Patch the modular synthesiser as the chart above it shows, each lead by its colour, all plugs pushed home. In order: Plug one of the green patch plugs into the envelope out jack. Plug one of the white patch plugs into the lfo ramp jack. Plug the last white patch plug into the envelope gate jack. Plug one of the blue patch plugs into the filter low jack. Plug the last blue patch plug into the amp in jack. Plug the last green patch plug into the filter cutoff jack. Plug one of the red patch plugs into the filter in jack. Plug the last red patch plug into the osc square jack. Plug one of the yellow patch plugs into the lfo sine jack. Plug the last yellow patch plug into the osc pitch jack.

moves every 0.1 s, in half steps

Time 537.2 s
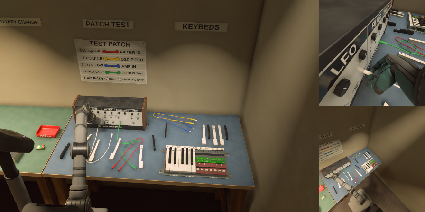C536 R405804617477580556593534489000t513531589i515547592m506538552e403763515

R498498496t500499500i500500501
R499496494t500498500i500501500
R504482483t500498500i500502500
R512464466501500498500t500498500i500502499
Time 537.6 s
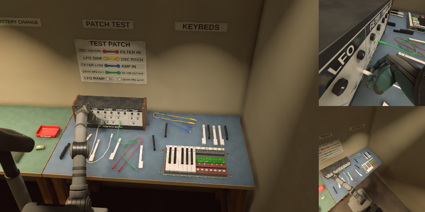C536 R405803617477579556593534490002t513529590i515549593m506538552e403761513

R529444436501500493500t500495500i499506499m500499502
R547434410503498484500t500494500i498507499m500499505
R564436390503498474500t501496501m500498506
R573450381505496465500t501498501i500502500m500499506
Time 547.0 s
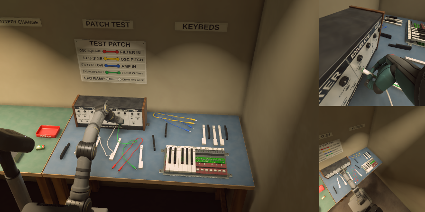C536 R435796612476579557594534493000t515529590i516545592m505538552e413755507

R504492501
R504490501
R505490504t502516490i504484488
R503492505
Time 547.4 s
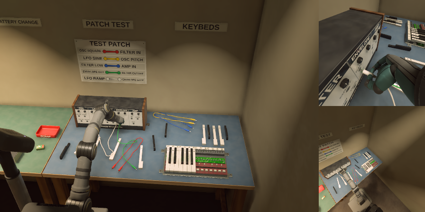C536 R435794612476579557594534493000t515529590i516546592m505538552e413755507

R502494507t501514493i503487491
R501496508t502516490i504484488
R500498510t503519488i505482485
R498498512t503522485i505480482
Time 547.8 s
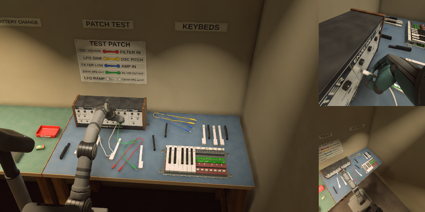C536 R435794613476579557594534493000t514529590i516546592m505538552e414756508

R497498513t504524483i506478480
R497498516t505526480i507476477
R498498519t506527479i507475475
R498498519
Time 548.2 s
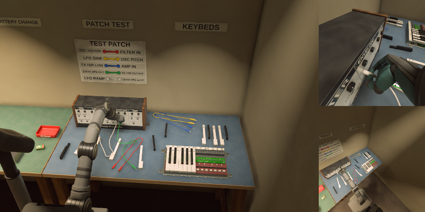C536 R435794615476579557594534492000t514530590i515546592m505538552e414758510

R497498516
hold
hold
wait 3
R498500506t503515491i503484489
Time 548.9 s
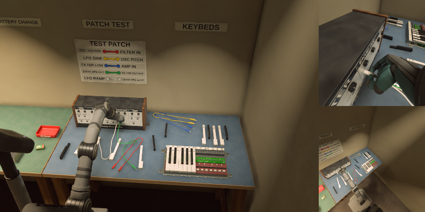C536 R435794615476579557594534492000t513531590i515547592m505538552e414759511

R498500499t501500500i500499500
R497500497t500499500i500501500
R498498496t500498500i500501500
R501486486t500498500i500502500
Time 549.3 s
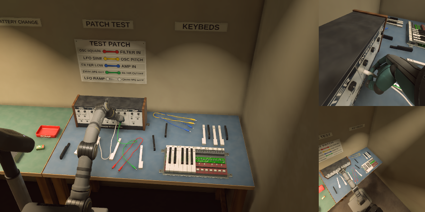C536 R435794615476579557594534493001t513529590i515549593m505538552e413758510

R507468469t500497500i500502500
R508448442t500495500i499505499m500499504
R507436418t501497501m500498506
R495438401i499503499m500498506
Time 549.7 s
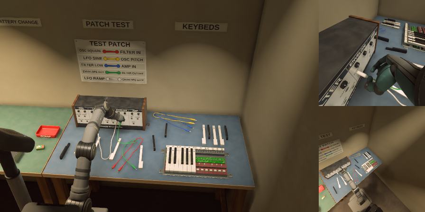C536 R436787608476578557594534493007t513525590i515553592m505537556e413751503

R486448396m500500505
R480462407t501500500i500499500m500500504
R484474425i500499500
R491484454m500500502
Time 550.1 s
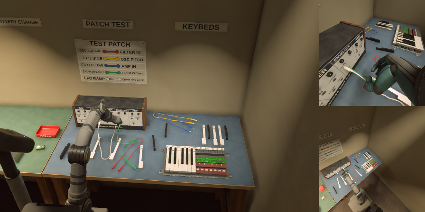C536 R433780592476578557594534493007t514525591i515554592m505536561e410742487

hold
R499498494
hold
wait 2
R500494500
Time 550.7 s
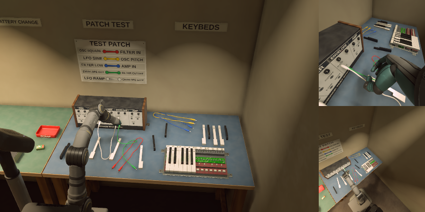C536 R433779589476579557594534493007t515525591i515553592m505536562e410741484

R500484500e504484501
R500470500e504470501
R503454500e504454501
R503444500e502448501
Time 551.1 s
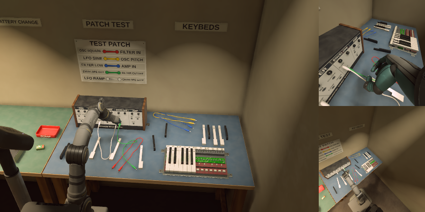C536 R433775589476579557594534493007t515525591i515553592m505536562e410738484

R502434501e500446503
R500438500e500446503
R500442500e500446503
R500444500e499446502
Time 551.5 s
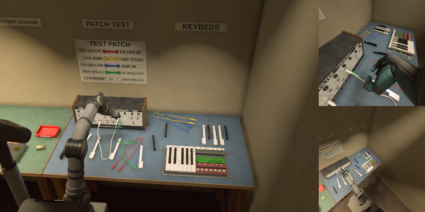C536 R433765589476579557594534493007t515525591i515553592m505536562e410729484

R502446501e499446502
R502446501e499446502
R502446501e502446501
R502448501e502446501
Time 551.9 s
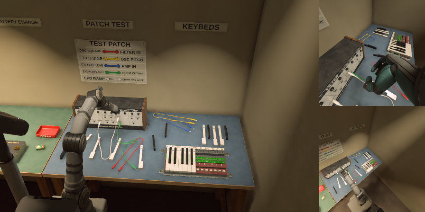C536 R433756589476579557594534493007t515525591i515553592m505536562e410720484

R502446501e502446501
R500446500e500446500
R500444500e500446500
R500446500e500446500
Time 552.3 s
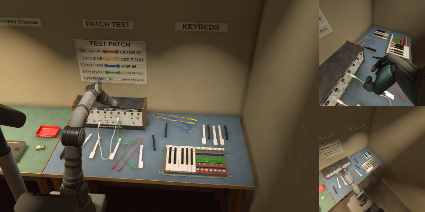C536 R433747589476579557594534493007t515525591i515553592m505536562e410711484

R502448501e500446500
R502448501e499446502
R502446501e499446502
R500446500e500446500
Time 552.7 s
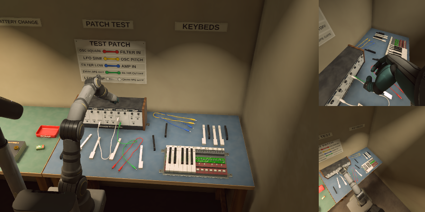C536 R433738589476579557594534493007t515525591i515553592m505536562e410702485

R503450500e500446500
R503460500e501446498
R502474501e500460500
hold
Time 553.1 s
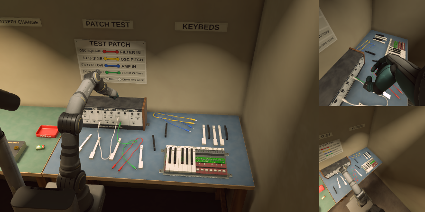C536 R433731589476579557594534493007t515525591i515553592m505536562e410694484

R500496500
hold
hold
B501498500
B503491500
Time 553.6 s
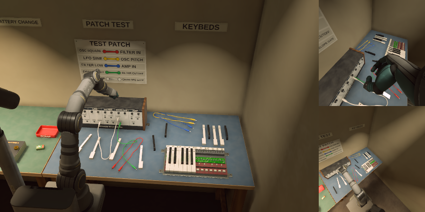C536 R433730589476579557594534493007t515525591i515553592m505536562e410693484

B506479500
B509466500
B512455500
B515446500
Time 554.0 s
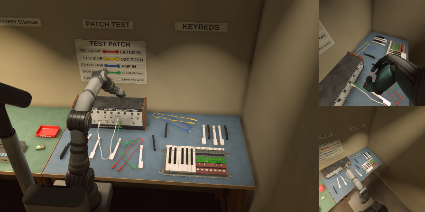C536 R442730591476579557594534493007t515525591i515553592m505536562e422693487

B517440500
B518435500
B519432500
B519432501
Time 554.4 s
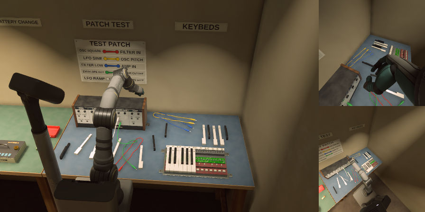C536 R471730597476579557594534493007t515525591i515553592m505536562e448693492

B518434501
B516439500
B515446500
B513455500
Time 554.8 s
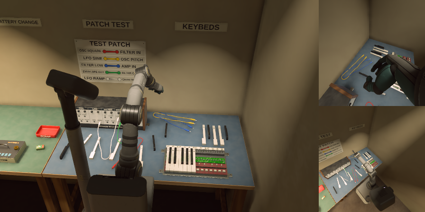C536 R497730602476579557594534493007t515525591i515553592m505536562e474693497

B510466500
B506477500
hold
hold
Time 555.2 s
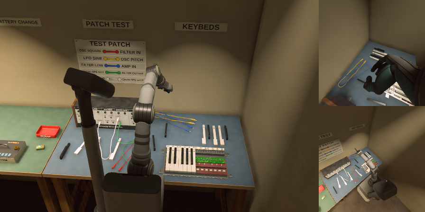C536 R507731604476579557594534493007t515525591i515553592m505536562e484693499

hold
hold
hold
R517522504494490495500t500498500i500502500
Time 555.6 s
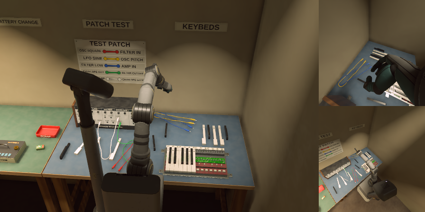C536 R506730604476579557594534493007t515525591i515553592m505536562e484693499

R532546508484480487500
R556580514473462476500
R572604520462446464500
R580618521456434456500
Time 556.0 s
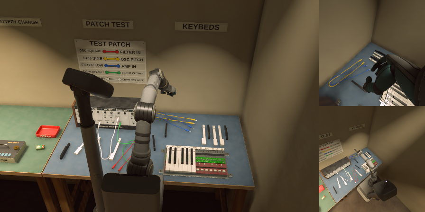C536 R513741605477587543597523506010t514523591i515555592m505536562e486695504

R581624524453426449500
R579624523455422448500
R578624522455420448500
R577626519456420449500
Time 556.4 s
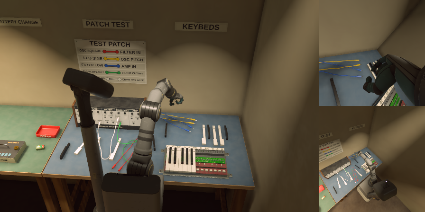C536 R527762608493599511590502544010t514523591i515555592m505536562e492701514

R579628520457418452500
R580634519458420453500
R579634517460422457500
R568628514466432462500
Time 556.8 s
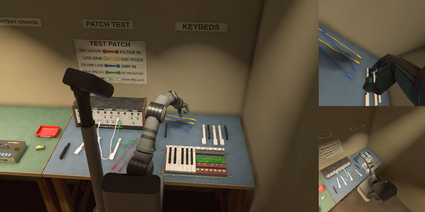C536 R541783611520597489561497579010t514523591i515555592m505536562e498710523

R551614510474446469500e531558538
R531590507484464479500e519544528
R513566503493480489500
R504538501
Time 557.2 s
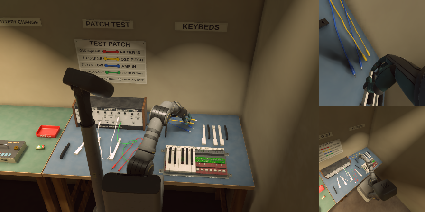C536 R548800612537592484538500592010t514523591i515555592m505536562e502718528

hold
hold
R500500500
hold
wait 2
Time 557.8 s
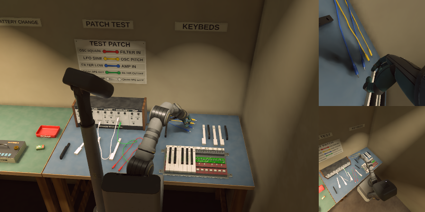C536 R548802612537592485537500593010t514523591i515555592m505536562e502719529

R498512506498500499500
R495526509
R493540512
R493544512501502498500
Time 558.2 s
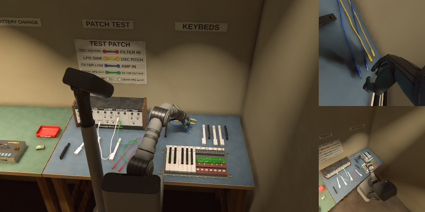C536 R547806614538591484537501593010t514523591i515555592m505536562e501722531

R494546511
R497546507
R498542506
R499536502
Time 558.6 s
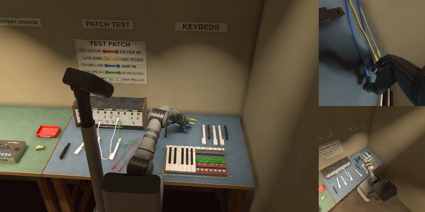C536 R547814615538591484538500592010t514523591i515555592m505536562e500727534

hold
R500512500
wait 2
Ri500501500
hold
Rt500505500i500495500
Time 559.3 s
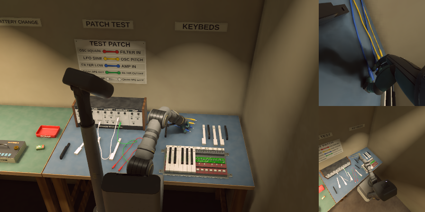C536 R546816615538591485538499592010t514523590i515555591m505536562e499728535

Ri500496500
Ri500495500
Ri500495500
R500502497
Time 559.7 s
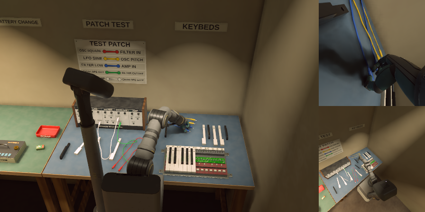C536 R546816615538591485538499592004t514528590i515552592m505536562e499729535

Rt500501500i500495500
Rt500501500i501495500
Rt500503500i501495500
Rt500501500i500499500
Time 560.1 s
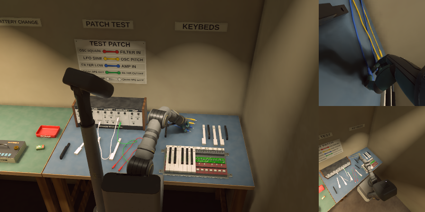C536 R546815615538591485538499592001t514529591i515549592m505536562e499728535

Rt501510494i502490493m500500499
Rt503520486i504480485m500500497
Rt505526478i507476478
Rt505526479i506476479m500500497
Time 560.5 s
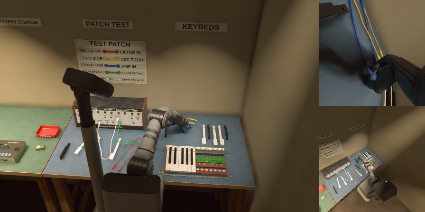C536 R546816615538591485538499592000t515531589i516547590m505536560e499728535

Rt505525481m500500497
Rt504522485i505478483
Rt504520487i505479485m500500497
Rt504522484i505477482
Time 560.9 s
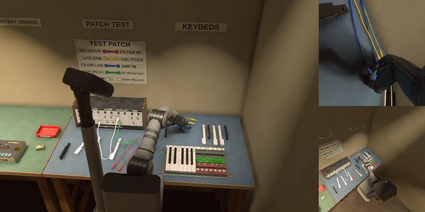C536 R546816615538591485538500592000t515532589i516547591m505536557e499728535

Rt504524481i506476479m500500497
R500490500
R500468500t505524481m500501498
R497438503t505523483i506476480
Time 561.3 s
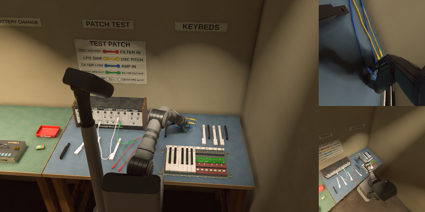C536 R546815615538591485538500592000t514532589i516547591m505537554e499728535

R494406508t504520487i505479484m500501498
R486384514t503516490i504482488m500500498
R479372519504500498500t502513493i503485491m500501498
R477370522507500498500t503511494i503487492
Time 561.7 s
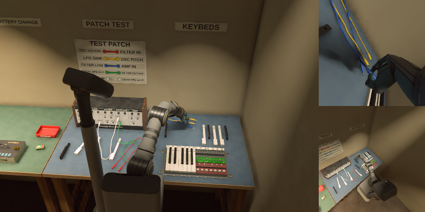C536 R545801616538591485538499592000t514532589i516547591m505537552e499720531

R474370523509500495500m500501500
R473372524513500493500
R471372526516500493500e483464473
R470372524522500492500
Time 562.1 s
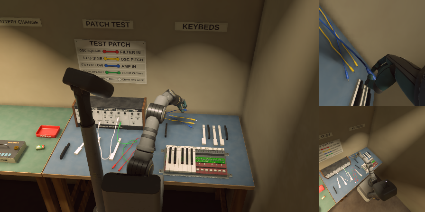C536 R540777621541591492538491592000t515531590i515547592m505539551e496713526

R470372524525500492500
R473372524526500490500
R473372524529500490500
R477372522529500490500
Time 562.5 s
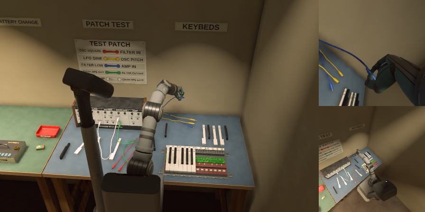C536 R535756625546589504537476590000t515531590i515547592m505539551e493708522

R481370520532500490500
R486370517534500489500
R490370515540502489500
R496370512546508488500
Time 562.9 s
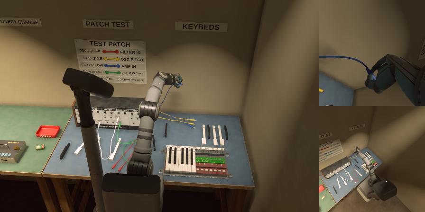C536 R533734629551583521535458583000t515531590i515547592m505539551e489704518

R500370510556512488500
R502370507564516488500
R506372505570516490500t501514492i503486490m500499501e476490488
R500372503574514491500t502517490i504483488e479494494
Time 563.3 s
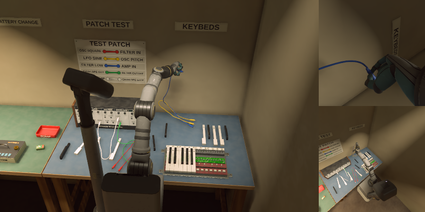C536 R533713631558569542538431562000t515531590i515547592m505538552e484701516

R492374504575510494500t503519487i505481485
R472378503573506495500t504521485i505479483
R451384504569500497500t505524483i506478480
R431398503567496500500t506526480i507476477
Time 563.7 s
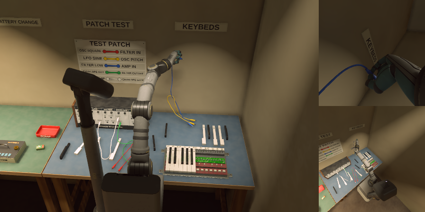C536 R531694632562549561538413531000t514531589i516547591m506538552e481701516

R412410504564490503500
R402426503562486506500
R397440504556484510500
R405454503549484509500
